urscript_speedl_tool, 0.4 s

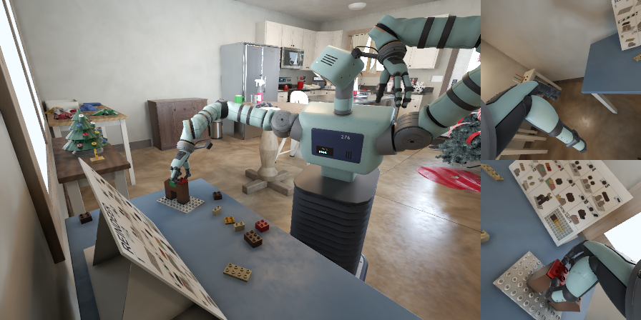R -214 363 753, 3 100 0, -51 2 -86, 17, tips 14 18 91, 14 58 92, 5 38 53. L 393 58 617, 0 100 0, 2 0 100, 81, tips 13 10 103, 18 -89 104, 3 -90 105. Base. Camera 1194, 0 34 94, 100 0 0

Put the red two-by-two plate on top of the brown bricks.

speedl(in_tool([0.000, 0.000, 0.000, 0.00, 0.00, 0.00]), a=5) # right
rq_move(182) # right
set_thumb([0.000, -0.009, -0.001]) # right
set_index([0.000, 0.014, 0.001]) # right
set_middle([0.000, 0.000, 0.000]) # right
speedl(in_tool([0.000, 0.000, 0.000, 0.00, 0.00, 0.00]), a=5) # left
rq_move(0) # left
set_thumb([0.000, 0.000, 0.000]) # left
set_index([0.000, 0.000, 0.000]) # left
set_middle([0.000, 0.000, 0.000]) # left
set_base([0.000, 0.000, 0.000])
